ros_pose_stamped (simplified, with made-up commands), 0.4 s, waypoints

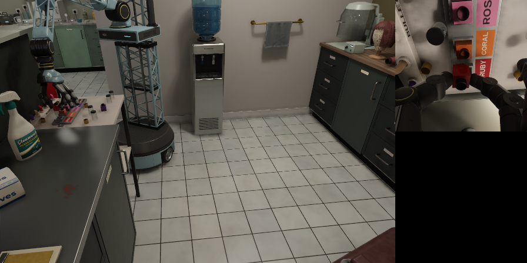R 894 210 948, 16 12 -98, -41 91 5, 21, tips 0 -24 175, 30 95 177, 0 21 177, -30 94 176. Base. Camera 1719 1396 1486, -78 -37 -50, -41 91 -2
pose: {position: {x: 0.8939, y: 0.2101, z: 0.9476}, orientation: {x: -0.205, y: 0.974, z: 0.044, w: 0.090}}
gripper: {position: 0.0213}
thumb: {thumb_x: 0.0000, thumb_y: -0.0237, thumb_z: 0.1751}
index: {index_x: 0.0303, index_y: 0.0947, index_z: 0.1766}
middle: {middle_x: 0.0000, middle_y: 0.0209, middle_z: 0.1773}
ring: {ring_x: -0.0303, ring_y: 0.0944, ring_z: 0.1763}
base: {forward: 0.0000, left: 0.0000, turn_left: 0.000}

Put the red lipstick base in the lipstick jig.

pose: {position: {x: 0.9149, y: 0.2322, z: 0.9254}, orientation: {x: -0.264, y: 0.959, z: 0.048, w: 0.088}}
gripper: {position: 0.0060}
thumb: {thumb_x: 0.0000, thumb_y: -0.0107, thumb_z: 0.1701}
index: {index_x: 0.0303, index_y: 0.0945, index_z: 0.1768}
middle: {middle_x: 0.0000, middle_y: 0.0009, middle_z: 0.1693}
ring: {ring_x: -0.0303, ring_y: 0.0940, ring_z: 0.1764}
